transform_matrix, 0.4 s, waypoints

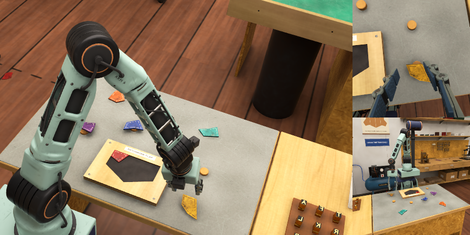R 348 -275 85, 33 -9 -94, 12 -98 14, 60. Base. Camera -469 -412 1209, 68 17 -71, 34 -94 10
matrix: 0.935 0.116 0.334 0.348 0.155 -0.983 -0.094 -0.275 0.318 0.139 -0.938 0.085; gripper: 0.060
base: 0.000 0.000 0.000

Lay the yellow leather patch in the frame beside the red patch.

matrix: 0.921 0.159 0.356 0.337 0.215 -0.969 -0.124 -0.293 0.325 0.190 -0.926 0.061
